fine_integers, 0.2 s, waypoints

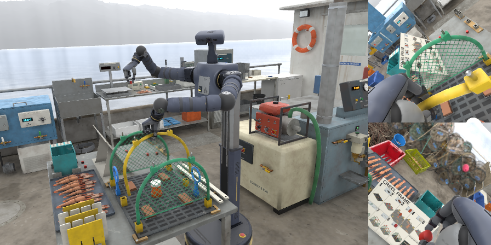R 501 -319 574, 0 0 -100, 100 9 0, 5, tips 15 33 125, 15 61 125, 7 45 64, -10 42 57, -22 41 52. L 594 228 348, 4 0 -100, -9 100 -1, 0, tips 18 -50 121, 22 -60 127, 4 -55 125, -10 -40 66, -21 -39 59. Base. Camera 1112 1445 829, -48 -83 -29, -86 51 -3
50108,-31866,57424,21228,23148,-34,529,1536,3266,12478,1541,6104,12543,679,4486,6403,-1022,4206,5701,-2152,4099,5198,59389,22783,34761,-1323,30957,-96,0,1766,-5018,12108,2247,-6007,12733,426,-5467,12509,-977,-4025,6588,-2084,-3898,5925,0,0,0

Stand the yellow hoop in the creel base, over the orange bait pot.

50090,-31883,57397,21235,23152,-43,0,1526,3924,12230,1635,5370,12337,675,4489,6397,-1033,4230,5670,-2071,4013,5261,59544,22572,34434,-1982,30759,-50,0,1820,-5377,11989,2179,-5657,12647,369,-5396,12469,-988,-4083,6531,-2072,-3951,5904,11,0,3
